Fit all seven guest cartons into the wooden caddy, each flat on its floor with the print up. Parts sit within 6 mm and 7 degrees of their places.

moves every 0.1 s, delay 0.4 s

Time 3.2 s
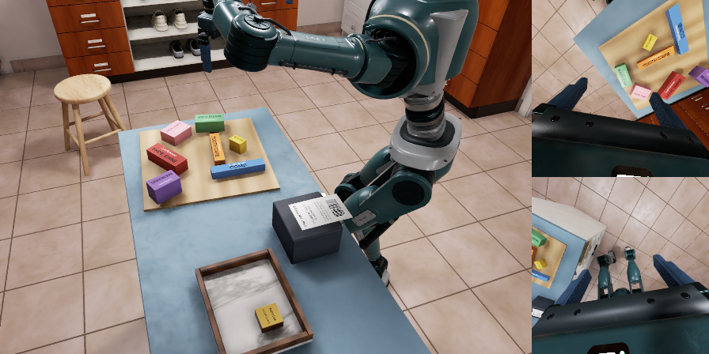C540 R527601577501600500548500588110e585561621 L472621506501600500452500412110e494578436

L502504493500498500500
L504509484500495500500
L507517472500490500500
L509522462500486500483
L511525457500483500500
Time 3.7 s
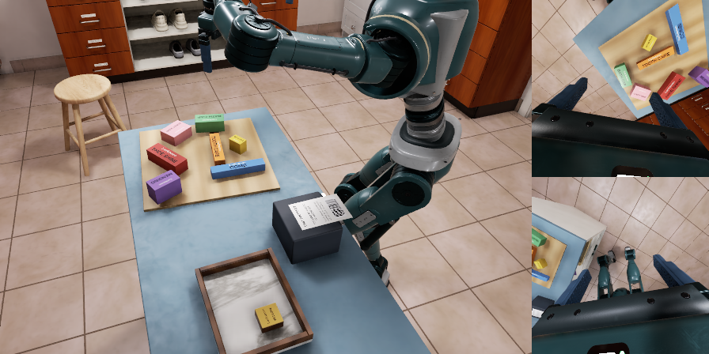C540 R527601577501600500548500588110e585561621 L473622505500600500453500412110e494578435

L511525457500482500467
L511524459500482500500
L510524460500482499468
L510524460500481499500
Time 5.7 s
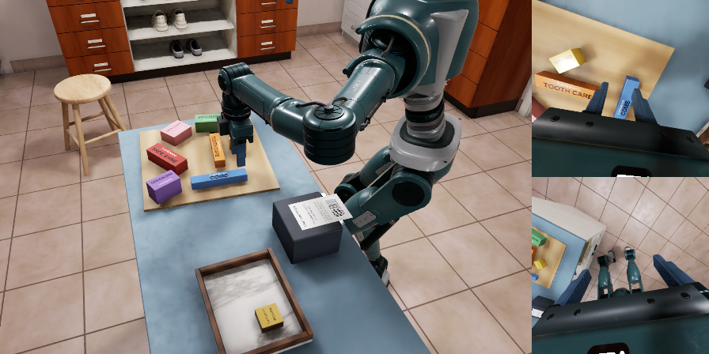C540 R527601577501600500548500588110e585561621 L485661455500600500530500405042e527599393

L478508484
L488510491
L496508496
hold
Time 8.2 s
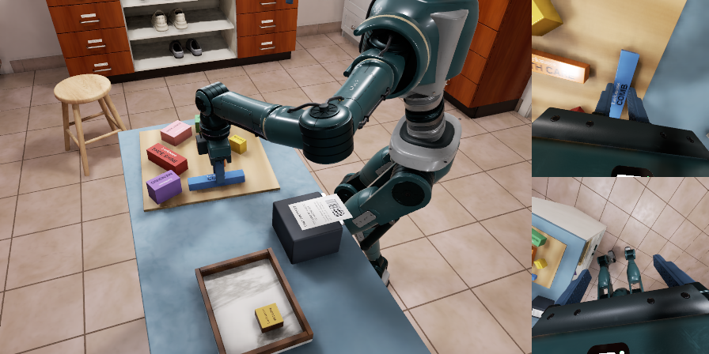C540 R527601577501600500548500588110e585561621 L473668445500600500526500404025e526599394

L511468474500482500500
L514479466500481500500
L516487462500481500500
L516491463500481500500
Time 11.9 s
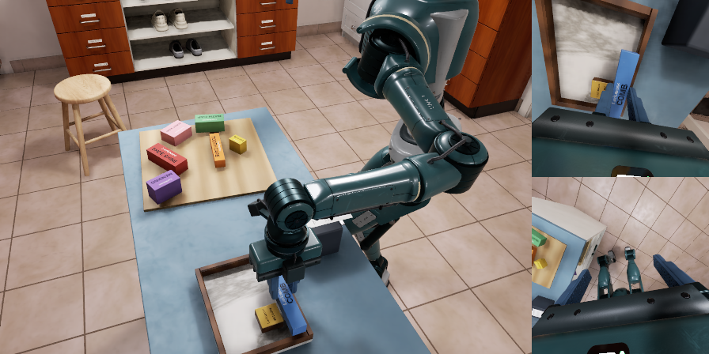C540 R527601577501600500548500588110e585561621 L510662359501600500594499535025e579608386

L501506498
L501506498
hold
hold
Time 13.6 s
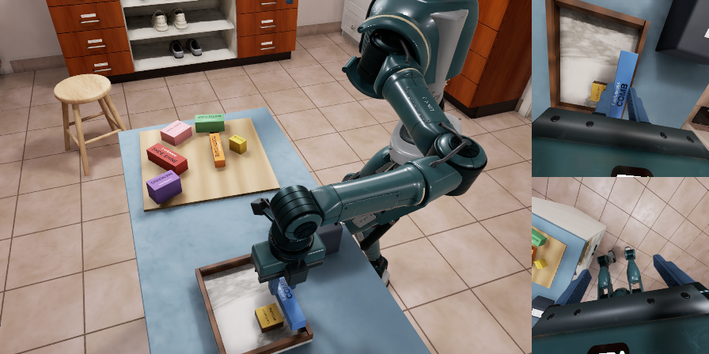C540 R527601577501600500548500588110e585561621 L510660360496599512594500535025e579609386

L500506500500500500500e501504501
L500506500
L500507500
L500508500
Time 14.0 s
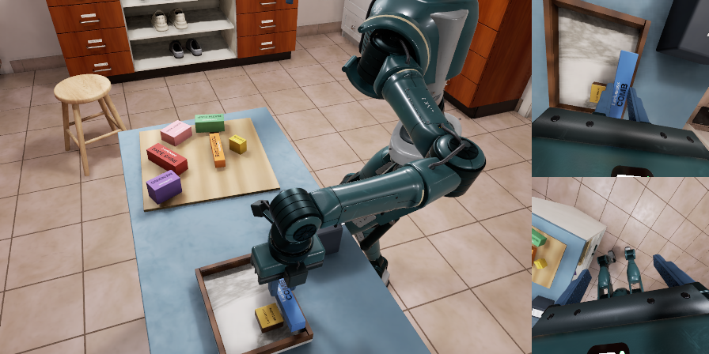C540 R527601577501600500548500588110e585561621 L510662360496599513594499534025e579610386

L500508500
L501506499
L500503499
L500502500
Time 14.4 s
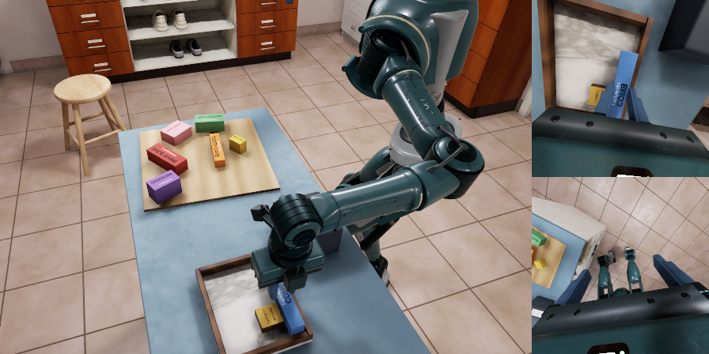C540 R527601577501600500548500588110e585561621 L510665360496599512594500534025e579611386

hold
hold
hold
L500500500500500500510
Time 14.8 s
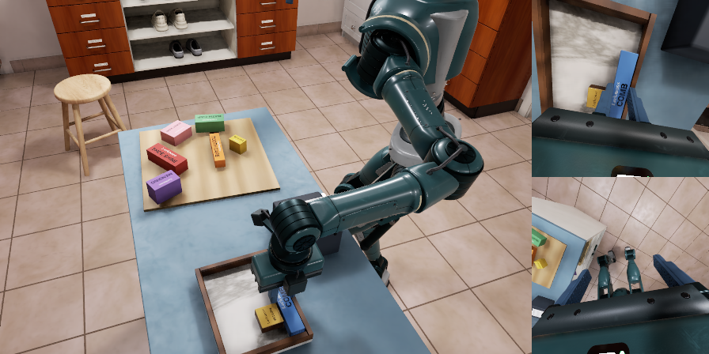C540 R527601577501600500548500588110e585561621 L510666360496599512594500534025e579611386

L500500500500500500509
hold
hold
hold
hold
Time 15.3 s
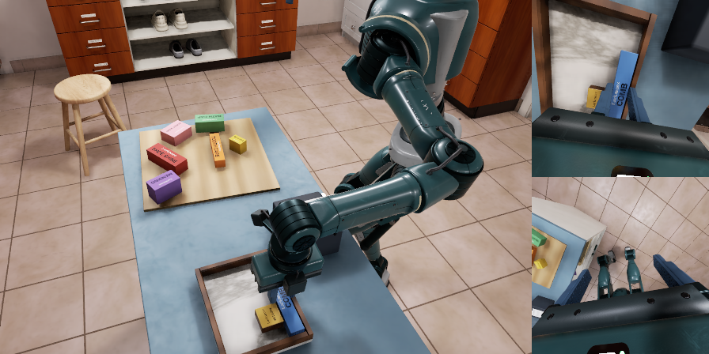C540 R527601577501600500548500588110e585561621 L510667360496599512594500534035e579611386

L500490500
L499481503
L495474515499501500500e502496500
L491472528
L486478541499501500500
L483487549499502499500
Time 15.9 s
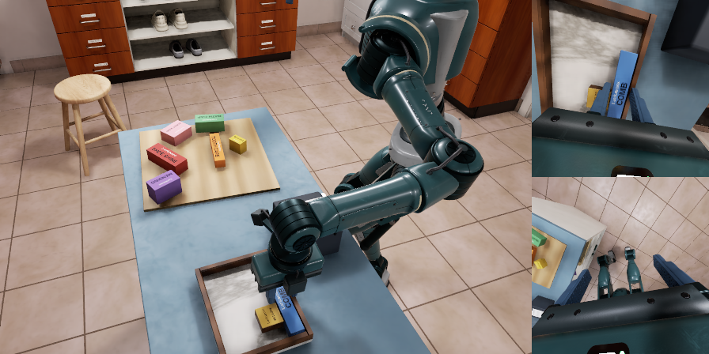C540 R527601577501600500548500588110e585561621 L510664360496599512594500535034e579610386

L482493552499502500500e490499498
L482495553499502500503e487502498
L482497553499502500500e482502498
L482499552499502499500e477498497
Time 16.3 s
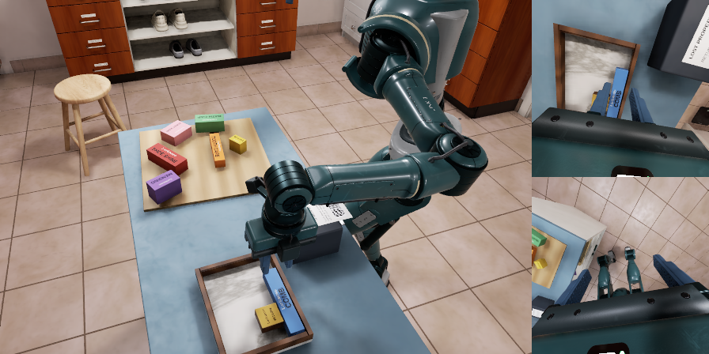C540 R527601577501600500548500588110e585561621 L505654373496599510594500533034e579608386

L482500552499502499500e473496497
L482500553499502500500e468494498
L482500553499502500500e465493499
L482500552499502499500e460494501
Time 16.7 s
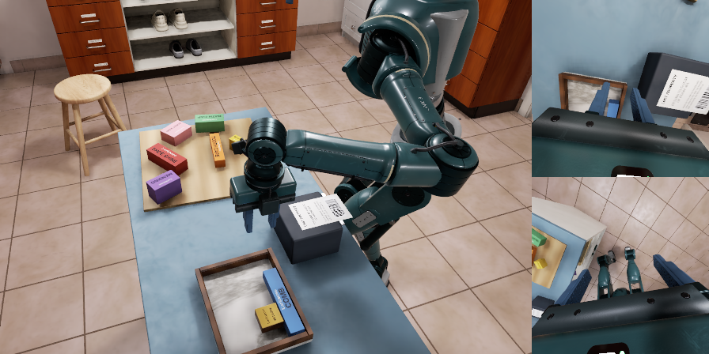C540 R527601577501600500548500588110e585561621 L498652393497600508595501530037e574609385

L482500552499502499500
L482500552499502500500
L482500552499502500500
L482500552499502500500
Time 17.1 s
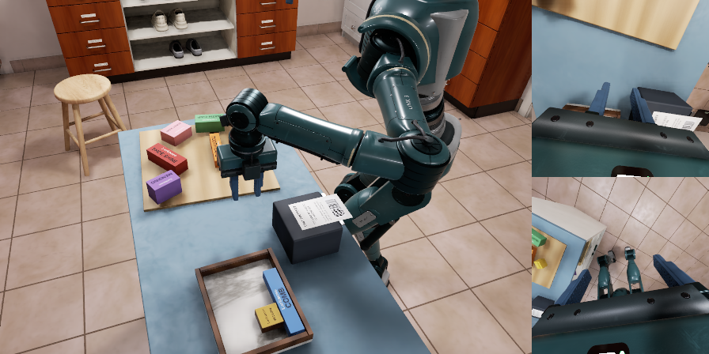C540 R527601577501600500548500588110e585561621 L490652418498600505596500528037e557605385

L482502552499502499500
L482503552499502499500
L482504552499501500500
L482506551499501500500
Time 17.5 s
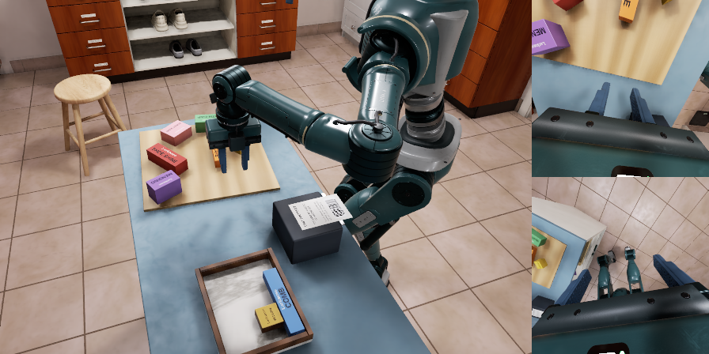C540 R527601577501600500548500588110e585561621 L482652440499600503597500525037e536601389

L485510545499501500500e461491534
L487512537499501500500e470492528
L491513523
L496513511
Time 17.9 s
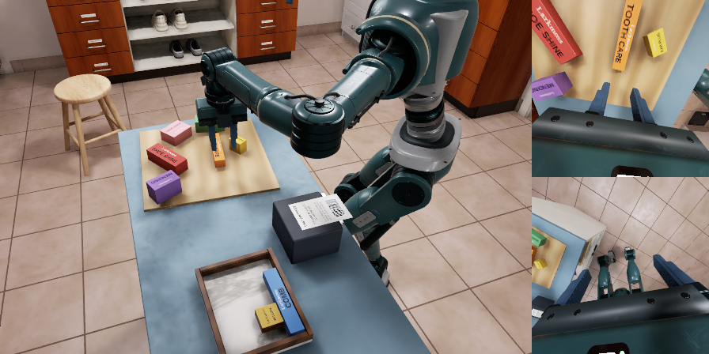C540 R527601577501600500548500588110e585561621 L475654459500600501597500523037e520597398

L499509503
L500503500
hold
hold
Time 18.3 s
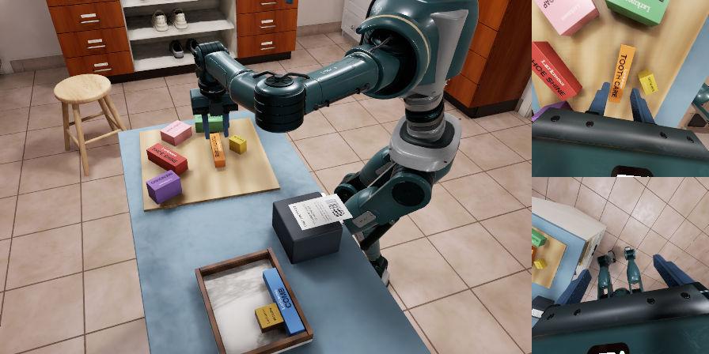C540 R527601577501600500548500588110e585561621 L470659475501600499598500522037e506595411

L499504500
L499508500500501500500
L500512500
L500514500500500500497
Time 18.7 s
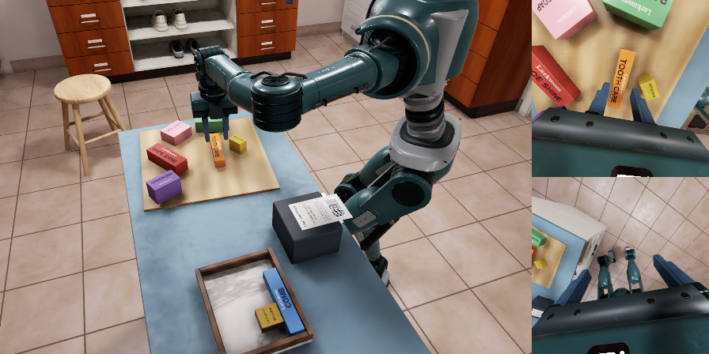C540 R527601577501600500548500588110e585561621 L470661476500600500598500522037e506595411

L500512500
L500509500
L500505500
hold
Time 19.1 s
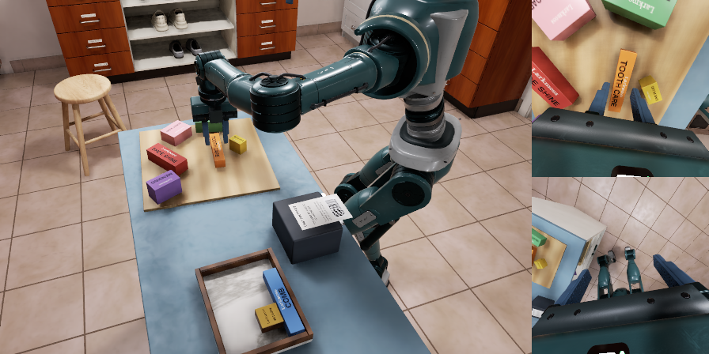C540 R527601577501600500548500588110e585561621 L470664476500600500598500521037e505596411

hold
L500500500500500500487
hold
hold
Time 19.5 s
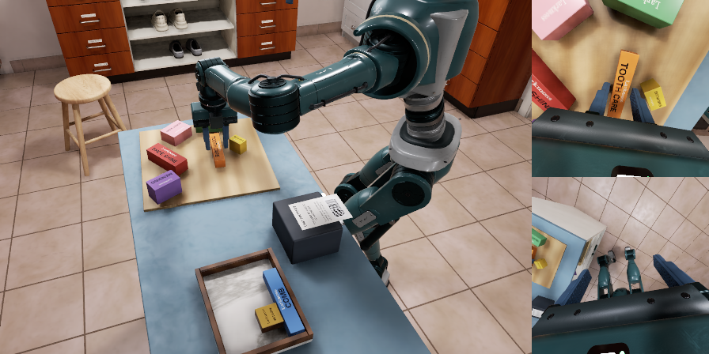C540 R527601577501600500548500588110e585561621 L469668476500600500598500521034e505597412

hold
L500500500500500500494
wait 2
L500491500
L500481498
L501470489
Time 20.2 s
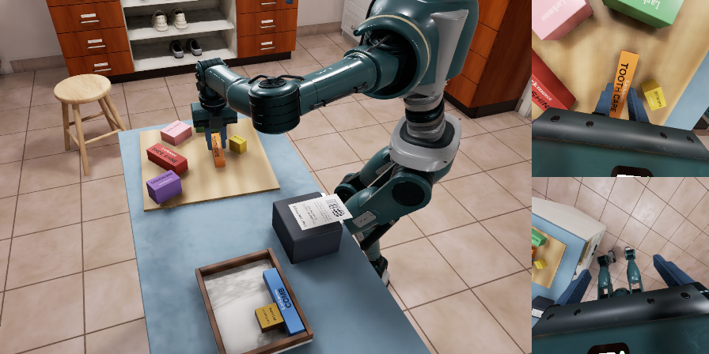C540 R527601577501600500548500588110e585561621 L469668476500600500598500521025e505597412

L502465477500499500500
L503470463500498500500
L504481454
L504489448500498500500
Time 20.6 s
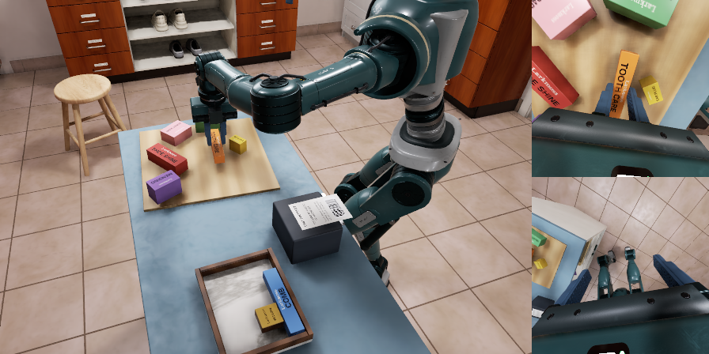C540 R527601577501600500548500588110e585561621 L470661474500600500598500521025e507596410

L504492447
L505495446499498500500
L505498446499498500500
L505500446499498499500e533511486
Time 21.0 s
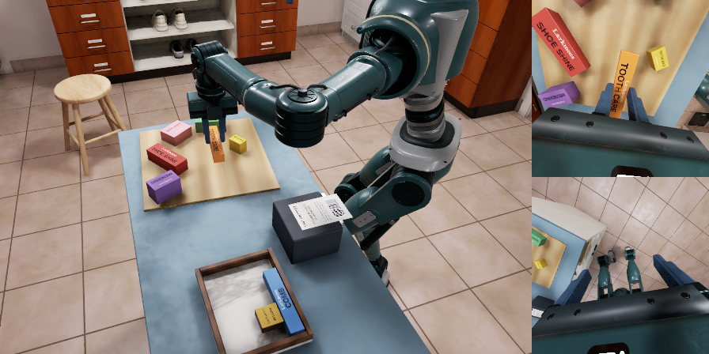C540 R527601577501600500548500588110e585561621 L471651456500600501597500524025e520597398

L504500446500498500500
L504500446500498500500
L504501446499498500500
L504500446499498500500
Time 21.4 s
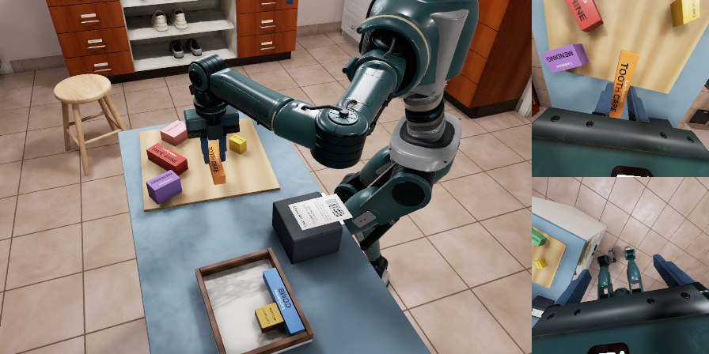C540 R527601577501600500548500588110e585561621 L473650433500600500597500526025e534600390

L504500446499498500500
L504500446500498500500e516505497
L504501446500498500500e513506498
L505502446499498500500e508504499
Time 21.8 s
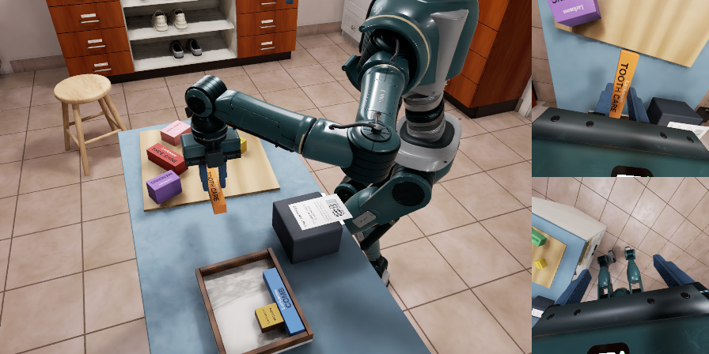C540 R527601577501600500548500588110e585561621 L475650410500600500596500529025e546603386

L505504446499498500500
L504506447499498500500
L504509448
L503512455499499500500
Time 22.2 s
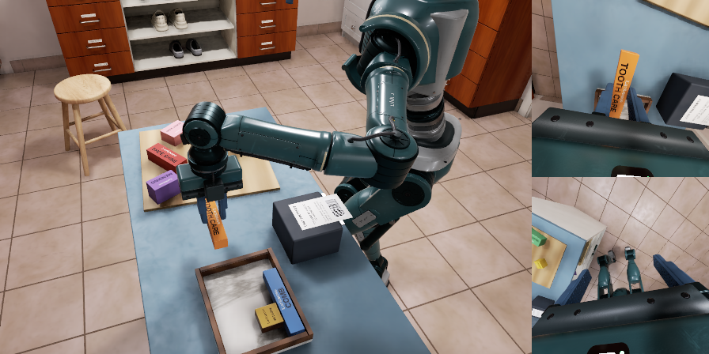C540 R527601577501600500548500588110e585561621 L477650387500600501595499532025e551605385

L502516465e495501501
L501517479e496504501
L500514491
L499508498
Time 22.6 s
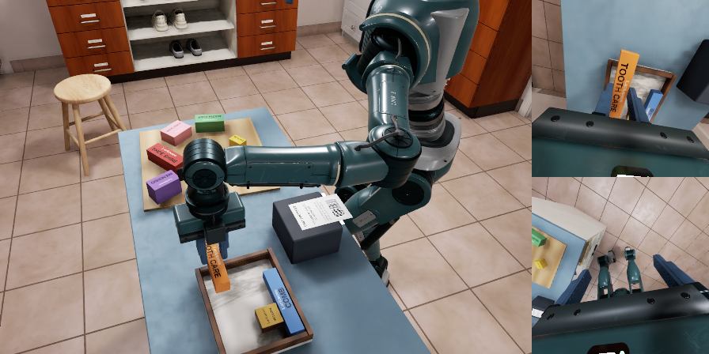C540 R527601577501600500548500588110e585561622 L479653368501600501594499533025e551604385

hold
hold
hold
L501502500500499500500
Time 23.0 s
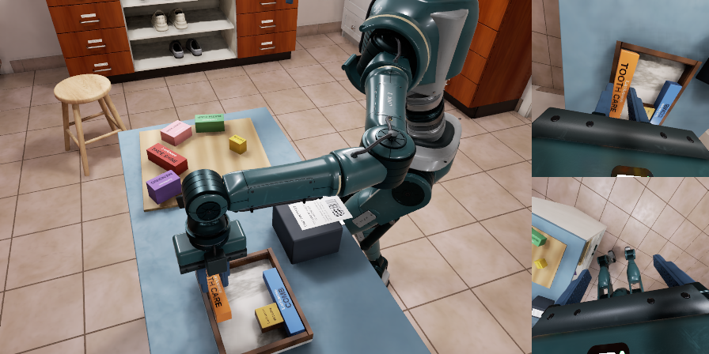C540 R527601577501600500548500588110e585561621 L480659360501600500594499534025e550605386

L501504500
L501506500
L500505500
L500506500
L500508500
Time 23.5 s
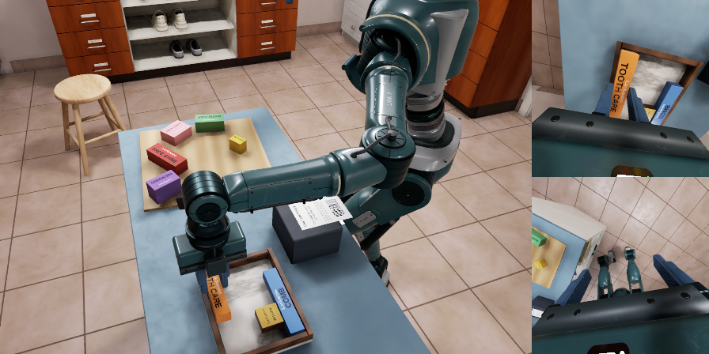C540 R527601577501600500548500588110e585561621 L479660360500600500594500534025e550605386

L500510500
L500510500
L499507501
L499504501
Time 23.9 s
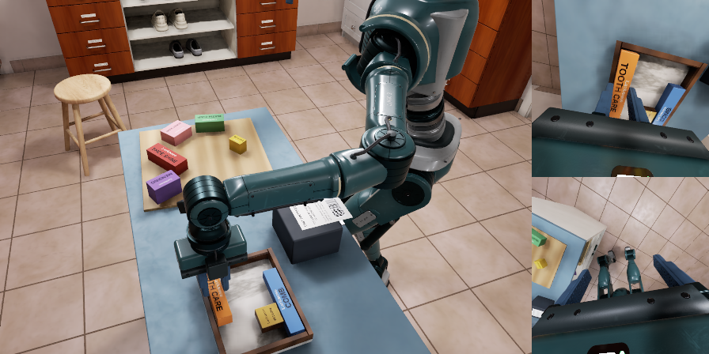C540 R527601577501600500548500588110e585561621 L480663360501600500594500535025e550605386

L499502500
hold
hold
L500500500500500500510
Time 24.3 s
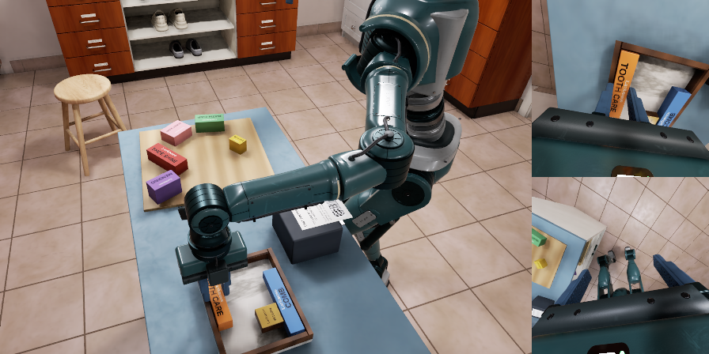C540 R527601577501600500548500588110e585561621 L480666360501600500594499535025e550605386

L500500500500500500509
hold
hold
hold
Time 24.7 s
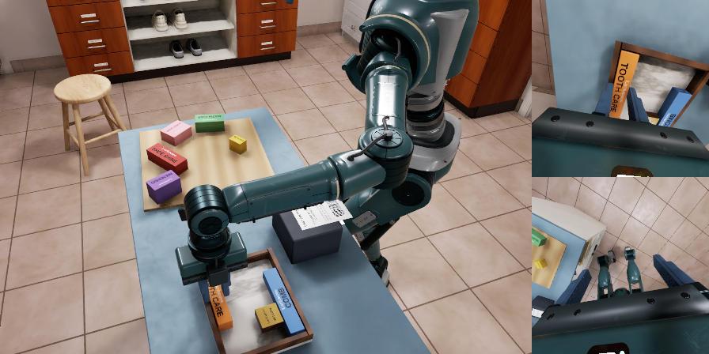C540 R527601577501600500548500588110e585561621 L480667360501600500594499535025e549605386

hold
L500491500
L499482503500499500500
L495477518500497500500e502501500
L490477534500496500512
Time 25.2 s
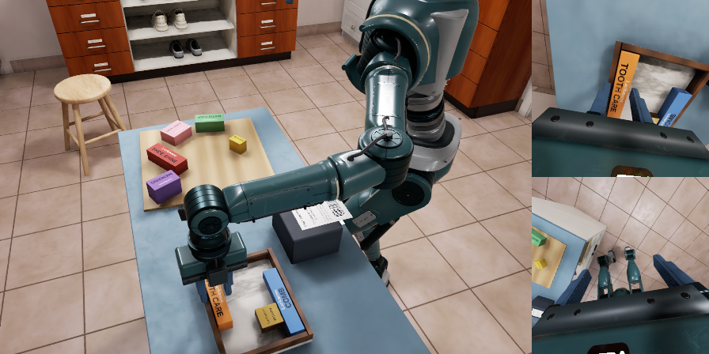C540 R527601577501600500548500588110e585561621 L480667360501600500594499535034e549605386

L485482546500495500500
L484489552500494499521
L484494555500493500500
L484497554500493500516e486498503
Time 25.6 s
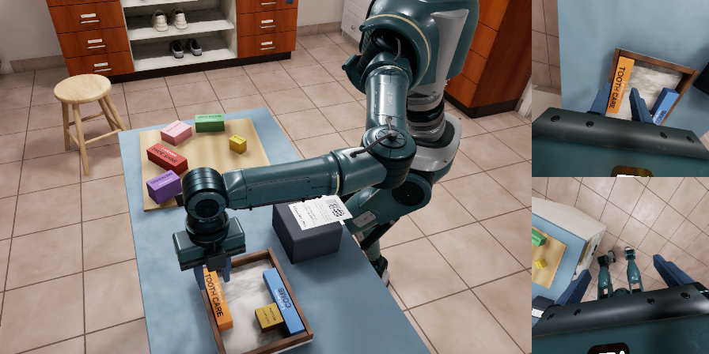C540 R527601577501600500548500588110e585561621 L477658367500600500593500538038e550605386

L484499554501493500500e481499505
L483499555501493500516
L483499554501493500500
L484500554501493500500
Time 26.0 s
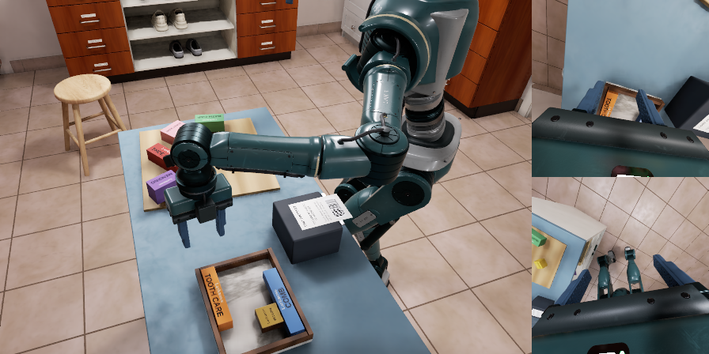C540 R527601577501600500548500588110e585561621 L471655390501600499588500547067e545603387

L484500554501492500500
L484500554500492500500
L484500555500492500500
L484500555500493500500
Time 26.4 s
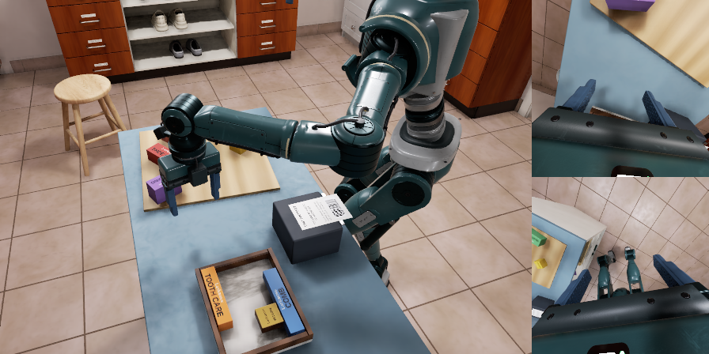C540 R527601577501600500548500588110e585561621 L463654413501600500583500555083e535601390

L484500554501493501500
L484499554501492501500
L484500553500492500500e468488530
L483500554500493500500e467488534
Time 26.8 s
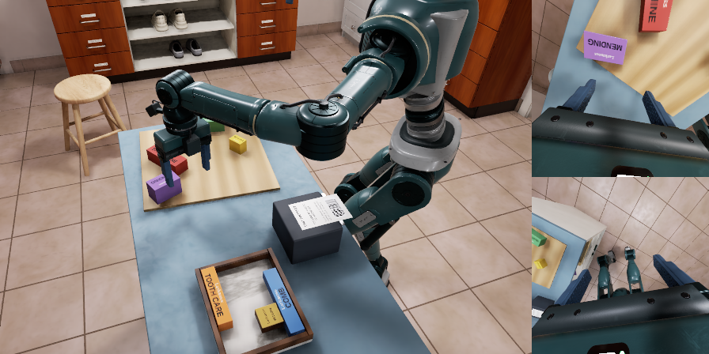C540 R527601577501600500548500588110e585561621 L457654436501600499576500565083e520597398

L483500554500494501500
L484502554501494500500
L483503553501494500500
L483505553500494501500
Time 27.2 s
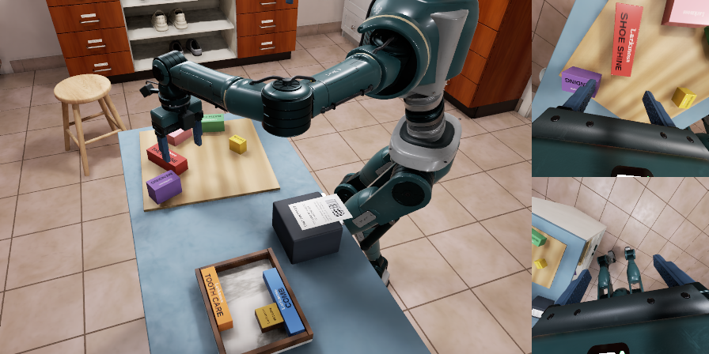C540 R527601577501600500548500588110e585561621 L451655456501600499570500572083e510594407

L486508548500495501500
L489510539500496501500
L492512525
L495512513
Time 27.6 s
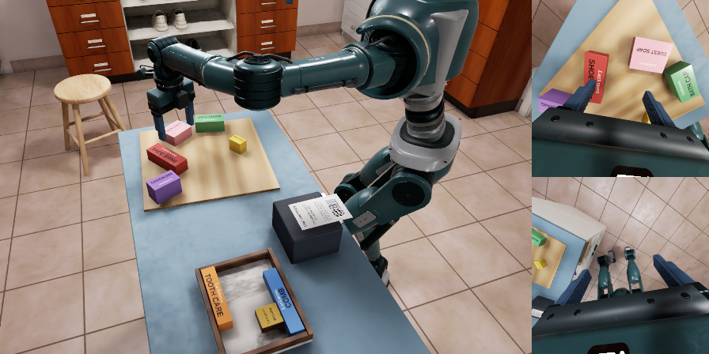C540 R527601577501600500548500588110e585561621 L443656481500600500562500579083e495592428

L498508504
hold
hold
hold
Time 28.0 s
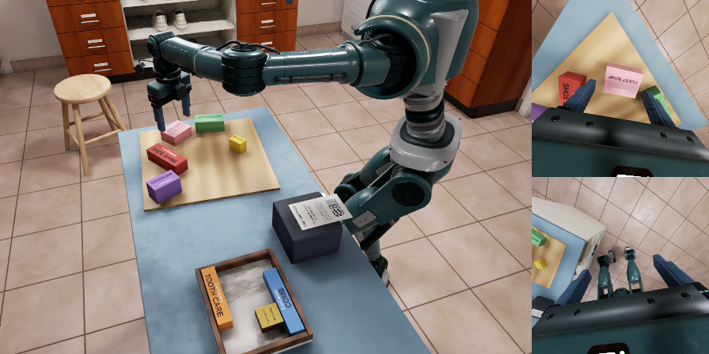C540 R527601577501600500548500588110e585561621 L439661493500600500559500581083e490594440

L500503500500499500500
L501507500
L501511499
L500513499500500500493
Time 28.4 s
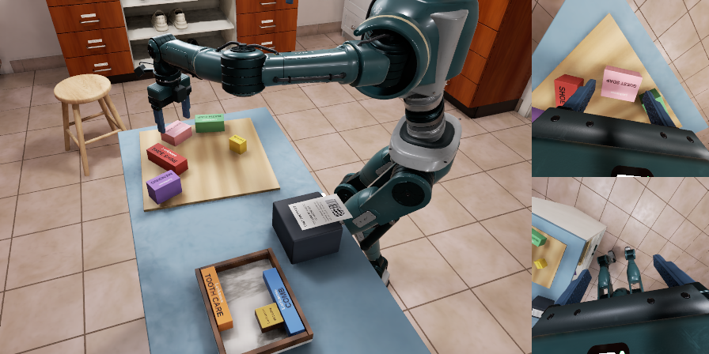C540 R527601577501600500548500588110e585561621 L439661493500600500559500581083e490594440

L500511499
L500508500
hold
hold
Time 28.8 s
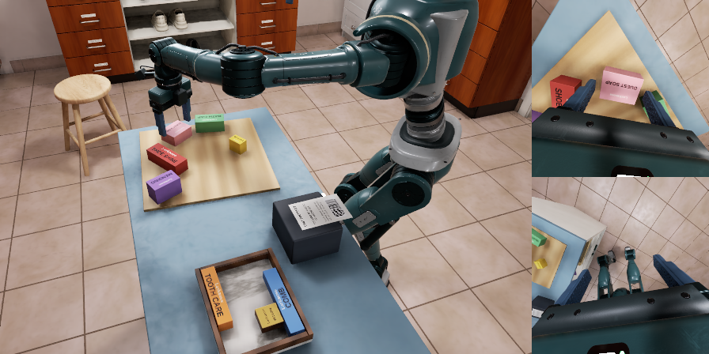C540 R527601577501600500548500588110e585561621 L439665493500600500558500581080e490596440

L500500500500500500487
hold
hold
hold
